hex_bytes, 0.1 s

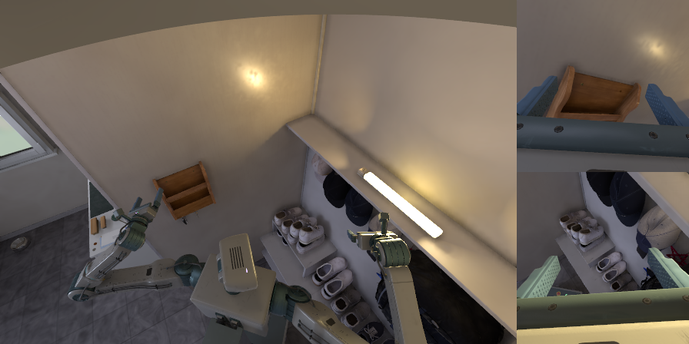R 347 796 414, 8 73 68, 100 -6 -5, 110. L -513 770 602, -4 7 100, 92 -40 6, 110. Camera 2445, -4 73 68, 100 6 0

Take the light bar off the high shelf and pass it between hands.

800800800800800800000800800800800800800000
